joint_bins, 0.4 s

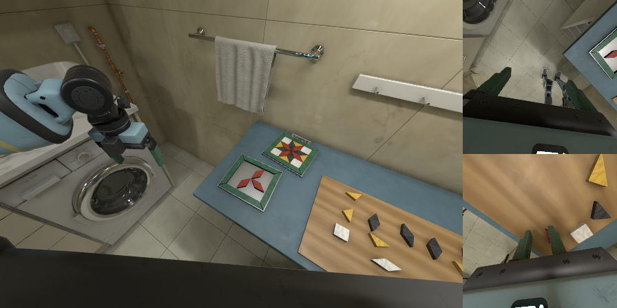R joints 99 128 -110 121 81 -60 -32, 133 -590 846, 0 0 -100, 44 -90 0, 33. L joints 108 60 -79 117 92 -98 57, 432 286 1011, 0 0 -100, 0 -100 0, 110. Torso joints 445. Base. Camera 170 5 1355, 66 4 -75, 7 -100 0

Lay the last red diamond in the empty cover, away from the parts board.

129 134 121 101 141 136 88 76 128 128 128 128 128 128 128 255 128 128 128 128
